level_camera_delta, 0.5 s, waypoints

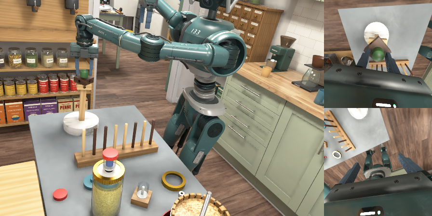R -46 225 1247, -1 100 0, -30 0 96, 110. L -269 439 1077, 1 100 0, 98 -1 22, 44. Base. Camera 1518, 7 46 89, 99 -16 0

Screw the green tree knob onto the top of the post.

R500501500 L500502500500501500456 B500500500
